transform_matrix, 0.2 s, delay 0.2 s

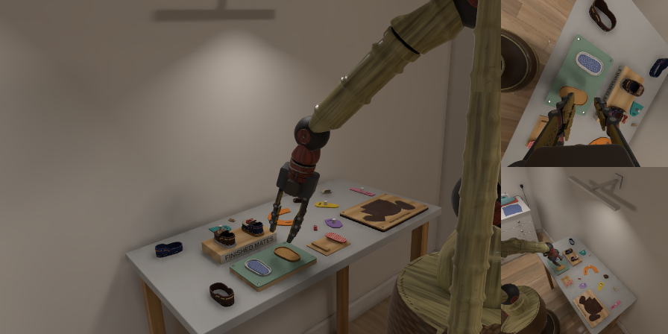R 460 152 99, 30 11 -95, 81 49 32, 41. Base. Camera -266 742 559, 79 -54 -29, -58 -81 -7
matrix: -0.503 0.810 0.301 0.460 0.862 0.494 0.112 0.152 -0.058 0.316 -0.947 0.099; gripper: 0.041
base: 0.000 0.000 0.000

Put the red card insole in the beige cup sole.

matrix: 0.131 0.944 0.304 0.457 0.985 -0.158 0.067 0.096 0.112 0.291 -0.950 0.100
